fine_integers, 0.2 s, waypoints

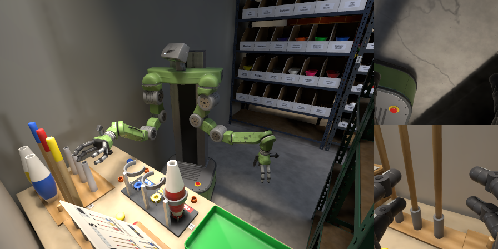R 719 -197 867, 100 8 -3, 8 -100 0, 72, tips 19 -44 146, 18 44 147, -18 44 146, -18 -44 146. L 187 561 513, 0 0 -100, 94 33 0, 126, tips 18 74 147, 18 -74 147, -18 -74 147, -18 74 147. Base. Camera 1194 445 1341, -84 -31 -45, -32 95 -5
71876,-19711,86711,-22091,-874,-21479,7168,1852,-4378,14623,1842,4390,14677,-1842,4390,14625,-1842,-4390,14629,18707,56107,51289,18191,25551,-34,12610,1842,7400,14657,1842,-7407,14654,-1842,-7407,14654,-1842,7408,14653,0,0,0

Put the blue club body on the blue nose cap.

72346,-25149,86632,-22269,-366,-21816,7221,1852,-4401,14624,1842,4423,14678,-1842,4422,14626,-1842,-4423,14630,18708,56113,51283,18196,25557,-22,12610,1842,7401,14657,1842,-7408,14653,-1842,-7408,14653,-1842,7408,14653,1,-2,0
